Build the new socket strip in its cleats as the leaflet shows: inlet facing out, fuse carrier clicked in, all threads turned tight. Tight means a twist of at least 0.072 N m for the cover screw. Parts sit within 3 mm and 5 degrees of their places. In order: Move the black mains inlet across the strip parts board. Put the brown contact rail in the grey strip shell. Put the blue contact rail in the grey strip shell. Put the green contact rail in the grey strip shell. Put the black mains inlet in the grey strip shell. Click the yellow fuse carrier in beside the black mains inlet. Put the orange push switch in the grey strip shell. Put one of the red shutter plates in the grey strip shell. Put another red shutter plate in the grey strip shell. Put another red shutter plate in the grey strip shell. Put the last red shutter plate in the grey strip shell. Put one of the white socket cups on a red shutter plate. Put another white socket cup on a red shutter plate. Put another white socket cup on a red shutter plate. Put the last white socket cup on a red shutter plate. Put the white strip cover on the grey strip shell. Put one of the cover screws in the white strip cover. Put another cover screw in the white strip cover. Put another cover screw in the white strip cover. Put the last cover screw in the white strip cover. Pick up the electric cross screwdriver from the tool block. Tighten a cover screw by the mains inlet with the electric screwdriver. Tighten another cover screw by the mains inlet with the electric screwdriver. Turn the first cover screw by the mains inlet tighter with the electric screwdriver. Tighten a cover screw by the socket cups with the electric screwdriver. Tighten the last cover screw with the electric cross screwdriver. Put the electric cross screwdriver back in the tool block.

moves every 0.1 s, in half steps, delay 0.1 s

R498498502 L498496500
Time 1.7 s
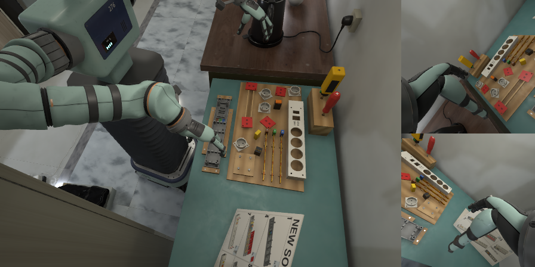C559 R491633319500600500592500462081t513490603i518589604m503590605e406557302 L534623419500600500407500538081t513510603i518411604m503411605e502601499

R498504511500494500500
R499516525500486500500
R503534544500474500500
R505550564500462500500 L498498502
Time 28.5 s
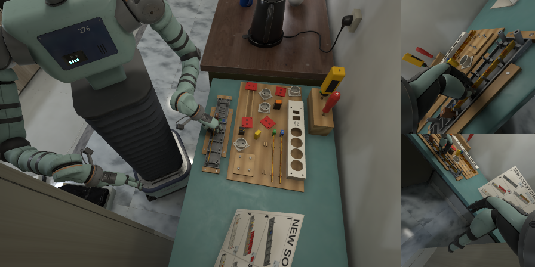C559 R419677307500600500599500489081t513490603i518589604m503590605e329647332 L495697366510600500404509528000t513466604i517455605m503456605e474663447

L501498502
hold
L500498500
hold
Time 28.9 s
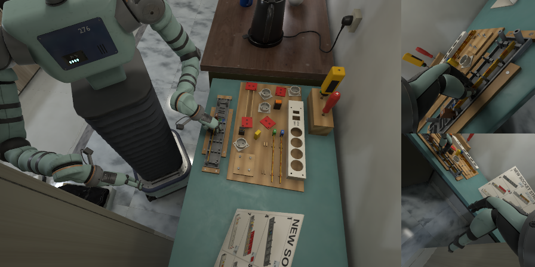C559 R419677307500600500599500489081t513490603i518589604m503590605e329647332 L495698366510600500404509528000t513466605i517455605m503456605e474663447

L499498502
hold
hold
L498500501499500502500
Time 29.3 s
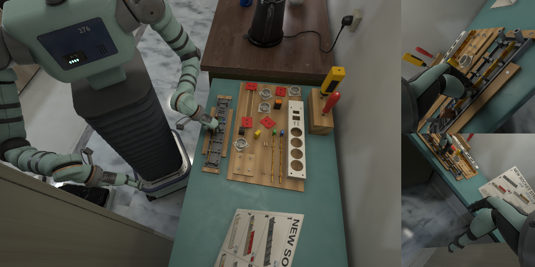C559 R419677307500600500599500489081t513490603i518589604m503590605e329647332 L495698366510600500404509528000t513466605i517455605m503456605e474663447

L498502501499500504500t501490496i500507497m500503498
L501500502499500504500t500497499i500502499m500501499
Lt500501500i500499500m500499500
Lt500501500i500499500m500499500
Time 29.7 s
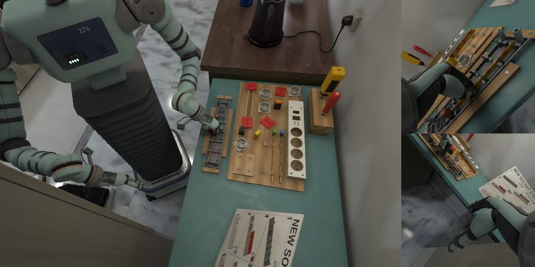C559 R419677307500600500599500489081t513490603i518589604m503590605e329647332 L495698366507600499404507528000t513467605i517455605m503455605e474663448

Lt500502500i500498500m500498500
Lt500502500i500498500m500498500
Lt500504500i500497500m500496500
Lt500505500m500497500
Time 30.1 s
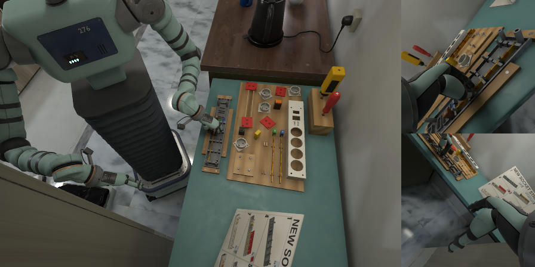C559 R419677307500600500599500489081t513490603i518589604m503590605e329647332 L495698366507600499404507528003t513469605i517452605m503453605e474663448

hold
Lt500505500
hold
Lt500505501
hold
Lt500505502
L496498501t500506502
L496494501t500510502i500497500m500496500
L498478501t500517501i500491500m500491500
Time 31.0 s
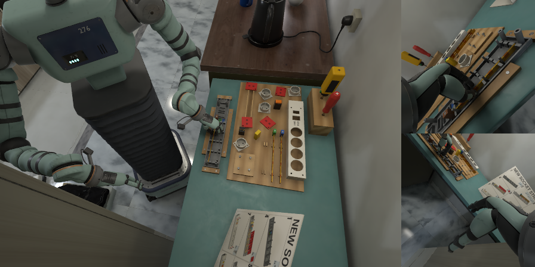C559 R419677307500600500599500489081t513490603i518589604m503590605e329647332 L495698366507600499404507528007t513470604i517450605m503450605e474663448

L504460501t500524500i500486500m500486500
L527446494t500518499i501483500m500485500e509500483
L553444488500498500500t500513499i501482500m500483500e525496473
L576462483501496502500t500511500i501483500m500483500e542488473
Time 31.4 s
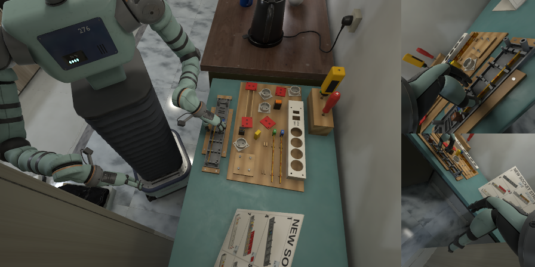C559 R419677307500600500599500489081t513490603i518589604m503590605e329647332 L498691365507600499404507528042t513491605i517436605m503437605e474663446

L594484480
L602492479501498502500
L602494479499496502500
L601496480e557466474
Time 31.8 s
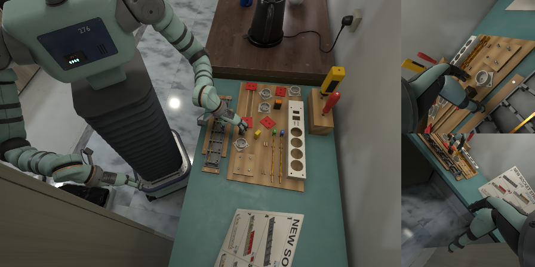C559 R419677307500600500599500489081t513490603i518589604m503590605e329647332 L518686360504600500404504526069t512502605i518420606m503420605e485659440

L601496480500498500500e556462472
L602496479501496502500e550462466
L602496479e547462463
L600496478498498501500e542460458
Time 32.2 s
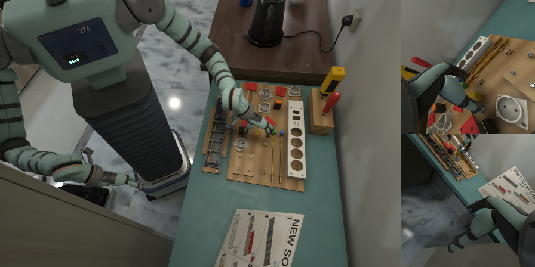C559 R419677307500600500599500489081t513490603i518589604m503590605e329647332 L540686355502600500403502523070t512502605i518420605m503420605e497652433

L600496478498496501500e537458451
L599494481500496500500
L593496482500498500500
L571500487
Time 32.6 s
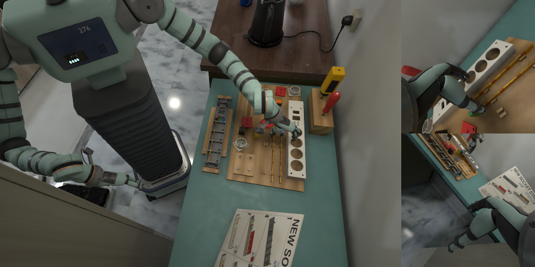C559 R419677307500600500599500489081t513490603i518589604m503590605e329647332 L563686350500600500402500521070t512502605i518420605m503420605e505642422

L547506490499498498500
L524510495
L506510500
L501508502
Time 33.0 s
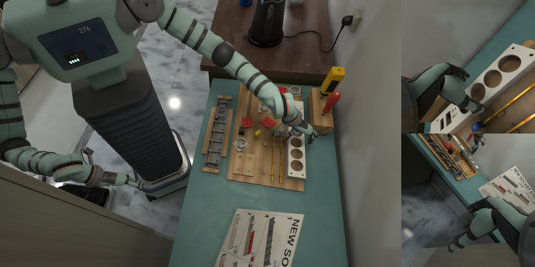C559 R419677307500600500599500489081t513490603i518589604m503590605e329647332 L575688348500600500402500520070t512502605i518420605m503420605e508637413

L499504502
hold
hold
hold
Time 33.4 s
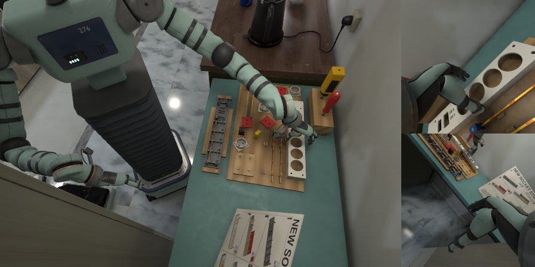C559 R419677307500600500599500489081t513490603i518589604m503590605e329647332 L575690348500600500402500520070t512502605i518420605m503420605e508637412

L496496501
hold
L494494502
hold
L496496501
hold
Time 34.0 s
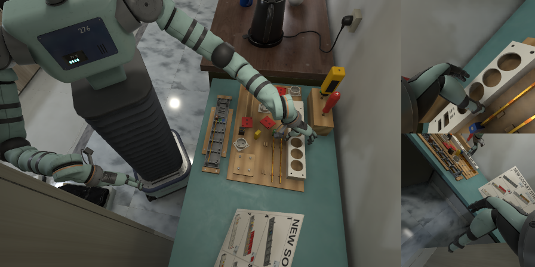C559 R419677307500600500599500489081t513490603i518589604m503590605e329647332 L575690348500600500402500520070t512502605i518420605m503420605e508637413

hold
L498506501
L498516499
L496518501498502501500
L496516501
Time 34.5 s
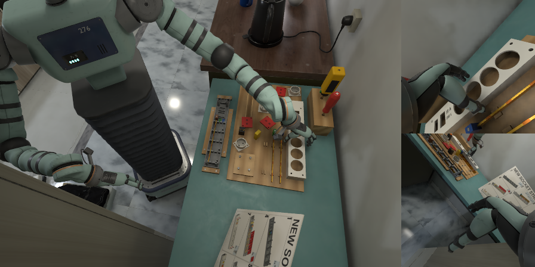C559 R419677307500600500599500489081t513490603i518589604m503590605e329647332 L575693347500600500402500520070t512502605i518420605m503420605e507637412

L498510501500500500500
L498504501
L496500501
hold
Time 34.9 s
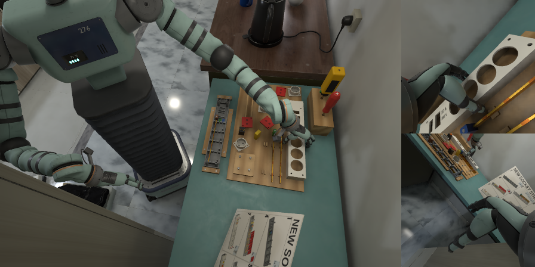C559 R419677307500600500599500489081t513490603i518589604m503590605e329647332 L575695347500600500402500520070t512502605i518420605m503420605e507638411

hold
Lt500498500i500502500m500503500
Lt500493500i500508500m500508500
Lt500489500i500510500m500507500
Li500504500m500505500
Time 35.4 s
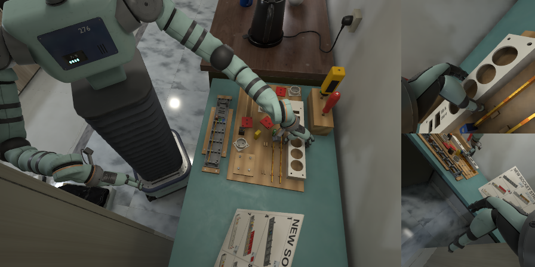C559 R419677307500600500599500489081t513490603i518589604m503590605e329647332 L575695348500600500402500520060t513498605i518425606m503425605e507638411

Lt500501500i500499500m500501500
Lt500496500i500504500m500502500
Lt501489500i500509500m500505499
Lt501484499i499511499m500506499
hold
Lt501483499i500511500m500507500
Li500511500
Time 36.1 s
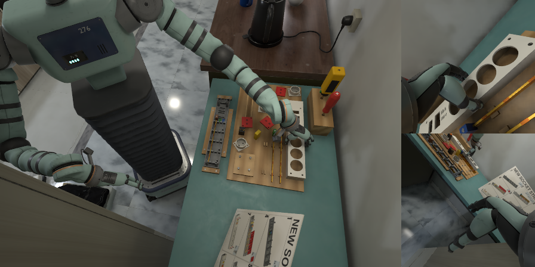C559 R419677307500600500599500489081t513490603i518589604m503590605e329647332 L575696347500600500402500520055t513495605i517428605m503427605e507638411

Lt500483499
hold
L498494501t500480498i500513499m501508499
L506494500t501475497i500516498m501509498
L512492498
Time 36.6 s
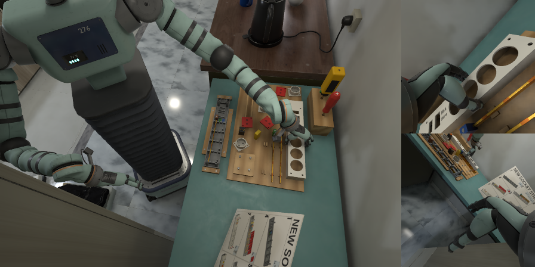C559 R419677307500600500599500489081t513490603i518589604m503590605e329647332 L575695347500600500402500520055t513495605i518428606m503427606e507638411

L512492498
L510494499t501474497
L504496499
L500498500t501480498i499512499m500507499
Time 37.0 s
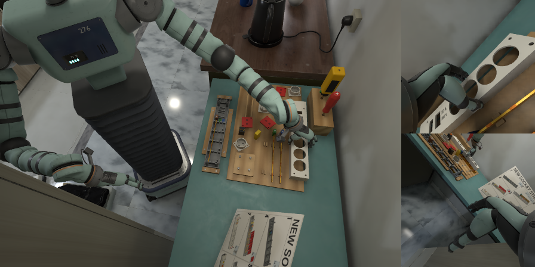C559 R419677307500600500599500489081t513490603i518589604m503590605e329647332 L578695347500600500402500520054t513495605i518429605m504428605e507635407

Lt500493500i500504500m500502500
Lt500501500i500499500m500499500
Lt500501500i500499500m500499500
Lt500501500i500498500m500498500
Lt500502500i500498500m500498500
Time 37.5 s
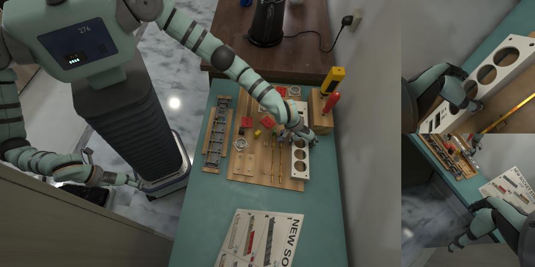C559 R419677307500600500599500489081t513490603i518589604m503590605e329647332 L578695347500600500402500520059t513498605i518426605m504426605e507635407

Lt500505500i500493500m500494500
Lt500505500m500494500
Lt500502500
Li499499500
hold
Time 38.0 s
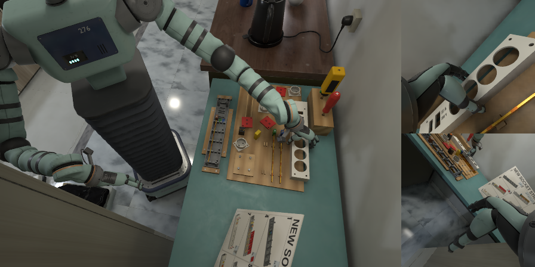C559 R419677307500600500599500489081t513490603i518589604m503590605e329647332 L578695347500600500402500520070t512502605i518420605m504420605e507635407

hold
L494480500t500495500i500505500m500506500
L485466498t500490500i500511500m500511500
L460466491501500496500t500489500i500511500m500512500
L435476484500502492500t500489500i500511500m500512500
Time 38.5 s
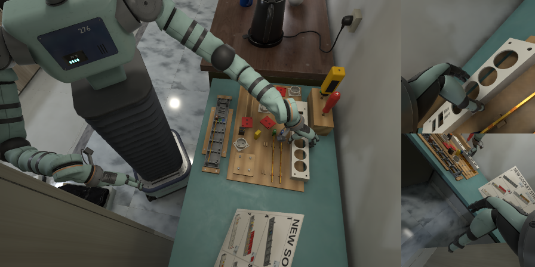C559 R419677307500600500599500489081t513490603i518589604m503590605e329647332 L577692346500600500402500520060t513497605i518425605m504425605e508635409

L425488481498502492500t500490500i500512500m500512500
L430498482498500494500t500490500i500512500m500512500
L452508485499500496500t500490500i500513500m500512500
L472516492499502498500t500490500i500506500m500506500
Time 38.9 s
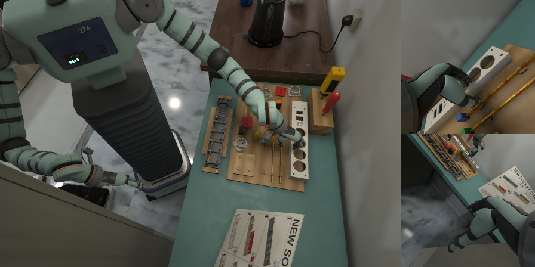C559 R419677307500600500599500489081t513490603i518589604m503590605e329647332 L563690342506600499402506521032t513485605i518440606m504440606e503643414

L487514498t500490500i500506500m500505500e500502500
L496508501t501495498i500506498m500503499
L499504502t500498500i500502500m500502500
L496502501t500496499i500503499m500501499
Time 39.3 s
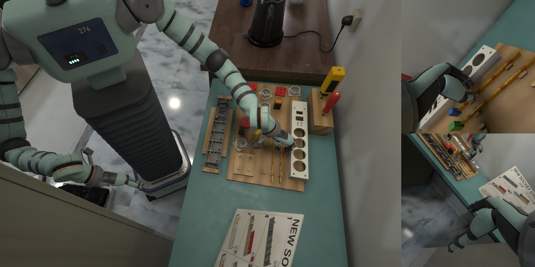C559 R419677307500600500599500489081t513490603i518589604m503590605e329647332 L560693341507600499403507522012t513474605i518449605m504448605e502645415

Lt501489497i500506498m500503499
Lt500499500i500501500m500501500
Lt500496499i500502500m500502500
Lt499505502i500496502m500499501
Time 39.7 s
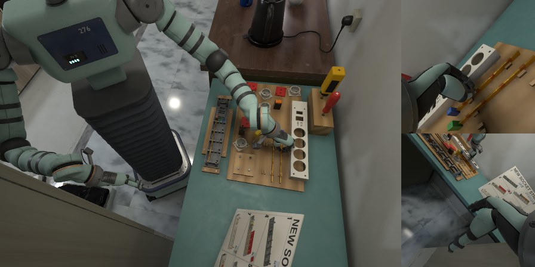C559 R419677307500600500599500489081t513490603i518589604m503590605e329647332 L560694341506600499403507522004t513468603i518453604m504450605e502645415

hold
hold
L499496502
hold
hold
L498496501
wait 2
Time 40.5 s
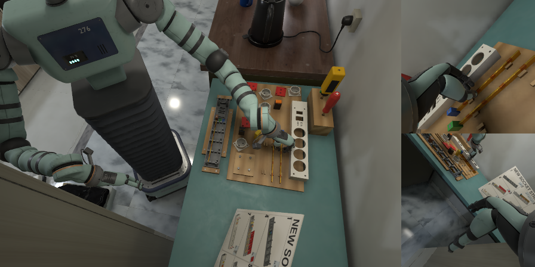C559 R419677307500600500599500489081t513490603i518589604m503590605e329647332 L560694341506600499403507522009t512472605i518450606m504450605e502645415

L501510502499498498500
L501522502499496498500
L501520502
L500510500
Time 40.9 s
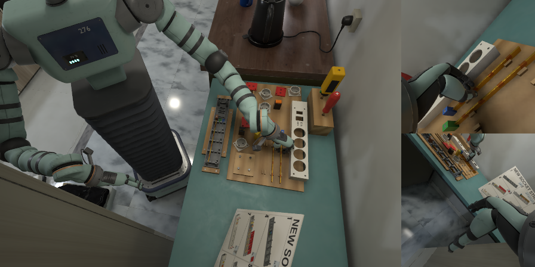C559 R419677307500600500599500489081t513490603i518589604m503590605e329647332 L560698341507600499402507520009t512472605i518450606m504450605e501645414

L498502501
hold
hold
Lt500494500i500507500m500505500
hold
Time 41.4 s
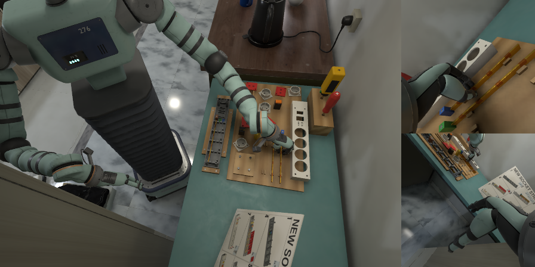C559 R419677307500600500599500489081t513490603i518589604m503590605e329647332 L560699341507600499402507520009t512472605i518450606m504450605e501645413

Lt500494500i500508499m500506500
Lt500497499m500501499
Lt501493497i499506497m500501498
Lt502488495i499509496m500502498
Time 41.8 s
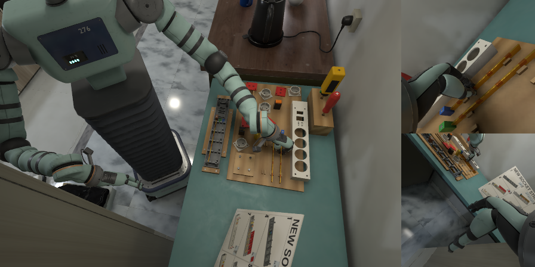C559 R419677307500600500599500489081t513490603i518589604m503590605e329647332 L560699341507600499402507520000t512468605i518456606m504455606e501645413

Lt502485494i499510496m500503498
hold
Lt501487495i499511496m500503499
L499486502
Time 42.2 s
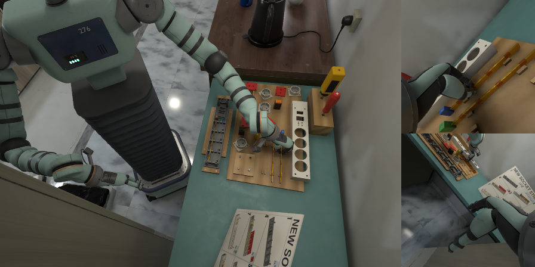C559 R419677307500600500599500489081t513490603i518589604m503590605e329647332 L560699341507600499402507520000t513466604i518456606m504455604e501645413

L499466502
L492446502
L485428505
L465430515
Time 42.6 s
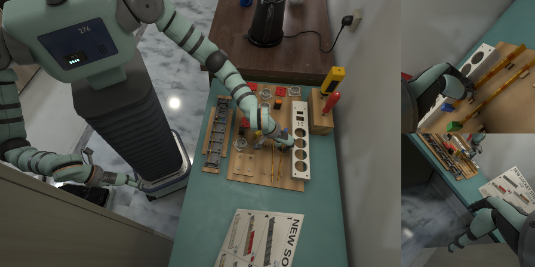C559 R419677307500600500599500489081t513490603i518589604m503590605e329647332 L560693341507600498402507520000t512467604i518457606m503454605e502645415

L437448525e488520535
L416468532502500499500e475530541
L405486537e464538538
L401496538502500501500e454542535
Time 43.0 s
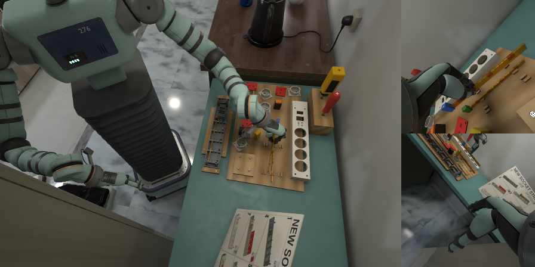C559 R419677307500600500599500489081t513490603i518589604m503590605e329647332 L548681346508600498402508520000t512467604i518457606m503454605e499649423

L400500536e449542530
L400500536e444540528
L401498538504500501500e441538526
L401498538e436534524
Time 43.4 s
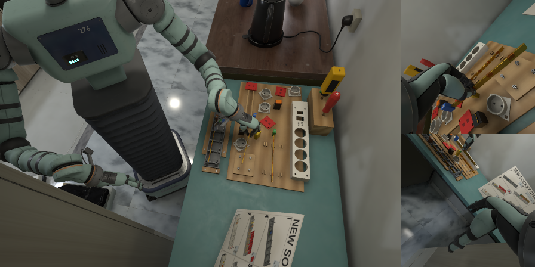C559 R419677307500600500599500489081t513490603i518589604m503590605e329647332 L527681354508600499402508520000t512467604i518457606m503454605e488658431

L400500536e432532523
L412506533e440524522
L431518527502498499500e455516524
L453530518
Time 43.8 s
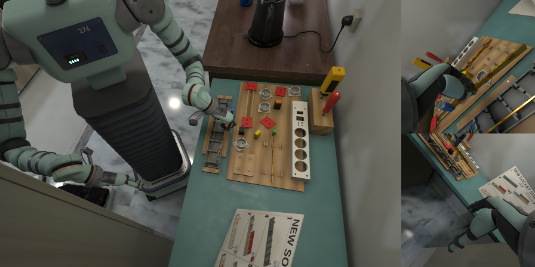C559 R419677307500600500599500489081t513490603i518589604m503590605e329647332 L507682362508600500402508521000t512467604i518457606m503454605e475665437

L476536509502500501500
L491532505
L497522503
L498512501
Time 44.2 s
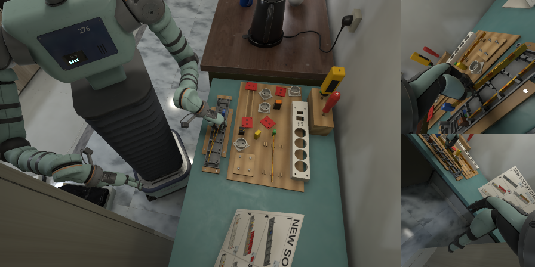C559 R419677307500600500599500489081t513490603i518589604m503590605e329647332 L500689364508600502402507520000t512467604i518457606m503454605e471665441

L498504501t503487495m500504498
L498500501
hold
hold
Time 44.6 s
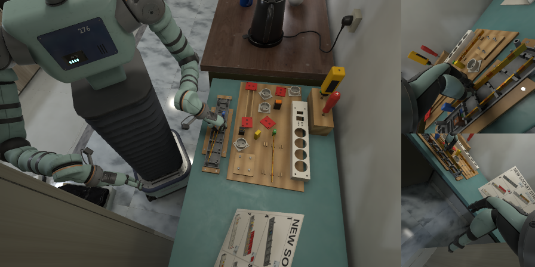C559 R419677307500600500599500489081t513490603i518589604m503590605e329647332 L500691364508600502402507520000t512467604i518457606m503454605e472665442

L498496501500492494500
L498498501500484485500
L498498501500484487500
L496498501502490491500
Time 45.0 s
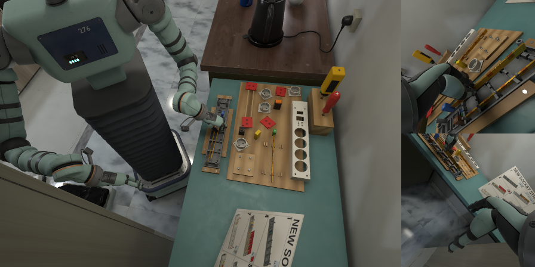C559 R419677307500600500599500489081t513490603i518589604m503590605e329647332 L500691364513599502402512514000t512467604i518457606m503454605e469666440

L498504501
L501510502e509498502
L502512501e511496503
L502512501e509496502
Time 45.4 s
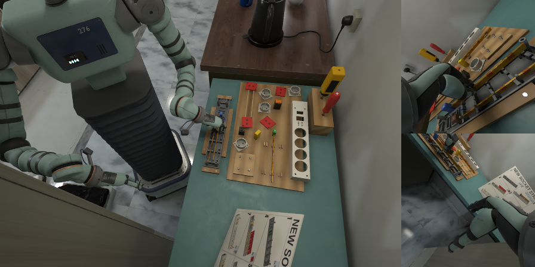C559 R419677307500600500599500489081t513490603i518589604m503590605e329647332 L500693364516599504402516510000t512467604i518457606m503454605e468667439

L504508501
L506504500
L504500501
L502498499
